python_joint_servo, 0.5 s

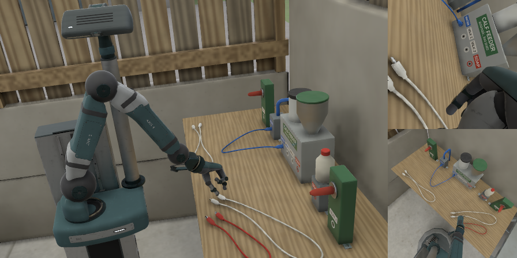R joints -96 18 133 -16 -32, 12 485 937, 29 25 -92, -52 85 6, 13, tips 15 27 124, 15 67 125, 6 43 74. Torso joints 624. Base. Camera 1241 210 1780, -90 15 -42, 21 97 -11
arm.servo_j([-1.680, 0.313, 2.315, -0.280, -0.560])
arm.gripper.move(0.013)
arm.move_thumb(0.015, 0.027, 0.124)
arm.move_index(0.015, 0.067, 0.125)
arm.move_middle(0.006, 0.043, 0.074)
torso.move(0.624)
base.move(0.000, 0.000, 0.000)

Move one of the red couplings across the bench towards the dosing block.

arm.servo_j([-1.667, 0.355, 2.369, -0.265, -0.393])
arm.move_index(0.015, 0.066, 0.125)
arm.move_middle(0.006, 0.044, 0.074)
base.move(0.000, 0.000, 0.001)
